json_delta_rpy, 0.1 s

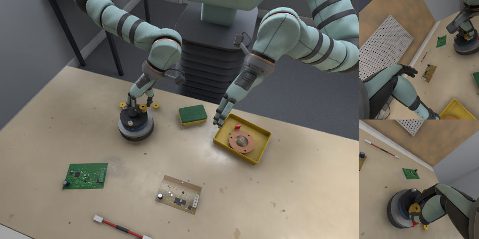R 516 -122 863, 0 0 -100, 74 -67 1, 20, tips 12 22 104, 18 55 105, 3 55 105. L 515 132 953, 1 0 -100, -93 35 -1, 81, tips 13 16 100, 18 -95 101, 3 -95 102. Base. Camera 851 103 1353, -54 -17 -82, -32 95 2

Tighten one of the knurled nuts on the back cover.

{"right": {"rotation": {"roll": 0.1, "pitch": 0.2, "yaw": 8.3}, "grip": 0.28, "thumb": {"thumb_x": 0.2, "thumb_y": -1.1, "thumb_z": 0.1}, "index": {"index_x": -0.1, "index_y": 2.1, "index_z": 0.1}, "middle": {"middle_x": -0.1, "middle_y": 1.7, "middle_z": 0.2}}}
